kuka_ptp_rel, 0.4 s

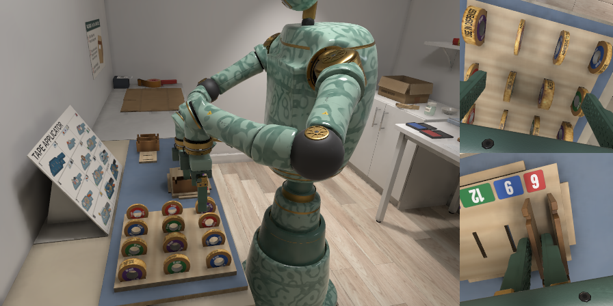R joints 64 7 -85 83 93 -106 105, 422 18 65, 0 0 -100, -5 100 0, 13. L joints 65 60 -70 118 110 -112 96, 400 276 170, 0 0 -100, -6 100 0, 110. Torso joints 381. Base. Camera 448 947 602, -17 -89 -43, -99 17 4

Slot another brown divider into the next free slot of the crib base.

R: PTP_REL {A1 0.81, A2 0.12, A3 0.14, A4 0.69, A5 1.19, A6 -0.86, A7 0.81}
R: GRIP(12.9)
L: PTP_REL {A1 -0.03, A2 -0.03, A3 0.00, A4 -0.06, A5 -0.03, A6 0.02, A7 -0.04}
